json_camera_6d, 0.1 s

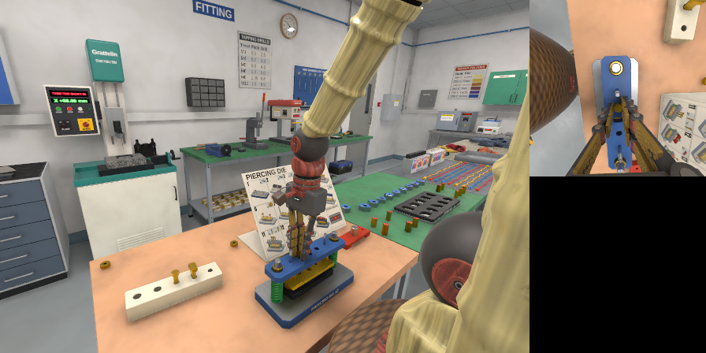R 92 190 612, -3 95 32, -61 -27 75, 16. Base. Camera 496, 1 -96 -29
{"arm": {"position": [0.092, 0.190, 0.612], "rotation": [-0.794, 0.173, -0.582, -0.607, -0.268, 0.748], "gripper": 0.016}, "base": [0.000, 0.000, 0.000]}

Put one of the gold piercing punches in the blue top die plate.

{"arm": {"position": [0.092, 0.194, 0.612], "rotation": [-0.795, 0.171, -0.582, -0.606, -0.271, 0.748], "gripper": 0.000}, "base": [0.000, 0.000, 0.000]}
